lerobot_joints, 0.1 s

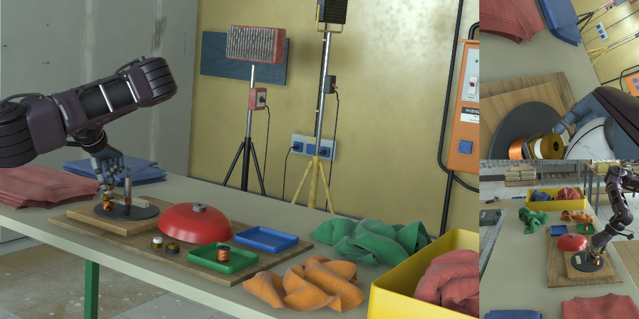R joints 110 18 -118 112 58 -67 80, 501 5 101, 9 -24 -97, 94 35 0, 19, tips 13 17 104, 13 61 106, 5 36 62, -8 33 55, -18 33 50. Torso joints 567. Base. Camera -644 -1061 505, 84 51 -20, 53 -84 7
{"j1.pos": 109.7, "j2.pos": 17.7, "j3.pos": -117.6, "j4.pos": 112.0, "j5.pos": 57.6, "j6.pos": -67.4, "j7.pos": 80.1, "grip.pos": 24, "thumb_x.pos": 12.9, "thumb_y.pos": 17.1, "thumb_z.pos": 104.3, "index_x.pos": 12.8, "index_y.pos": 61.2, "index_z.pos": 105.7, "middle_x.pos": 5.3, "middle_y.pos": 36.3, "middle_z.pos": 62.5, "ring_x.pos": -8.3, "ring_y.pos": 33.4, "ring_z.pos": 55.1, "little_x.pos": -18.0, "little_y.pos": 32.8, "little_z.pos": 49.7, "t1.pos": 567.0, "forward.pos": 0.0, "left.pos": 0.0, "turn_left.pos": 0.0}

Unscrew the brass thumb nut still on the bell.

{"j1.pos": 115.3, "j2.pos": 4.1, "j3.pos": -124.6, "j4.pos": 101.9, "j5.pos": 75.0, "j6.pos": -76.4, "j7.pos": 104.1, "grip.pos": 23, "thumb_x.pos": 12.7, "thumb_y.pos": 17.2, "thumb_z.pos": 104.3, "index_x.pos": 12.7, "index_y.pos": 60.9, "index_z.pos": 105.7, "middle_x.pos": 5.3, "middle_y.pos": 36.2, "middle_z.pos": 62.3, "ring_x.pos": -8.4, "ring_y.pos": 33.6, "ring_z.pos": 54.5, "little_x.pos": -17.8, "little_y.pos": 32.8, "little_z.pos": 49.8, "t1.pos": 566.8, "forward.pos": 0.1, "left.pos": 0.0, "turn_left.pos": 0.0}
